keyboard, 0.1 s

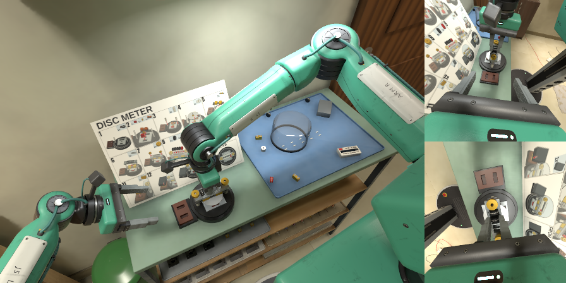R -61 661 381, 0 100 0, -41 0 91, 19. L -211 605 303, 75 57 34, 41 0 -91, 88. Base. Camera 763, -5 76 64, 100 7 0

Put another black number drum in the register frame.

R> f1 x5
